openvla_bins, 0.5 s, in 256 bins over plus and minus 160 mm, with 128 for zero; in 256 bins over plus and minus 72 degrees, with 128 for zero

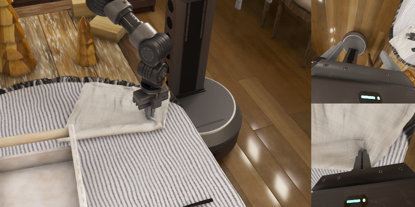R -21 40 1454, -5 69 72, 86 -34 39, 2. L 322 -333 1381, -3 73 68, -92 25 -31, 110. Camera 1037, 3 -73 -68

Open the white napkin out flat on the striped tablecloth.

132 107 83 128 98 101 1 128 128 128 128 128 128 255
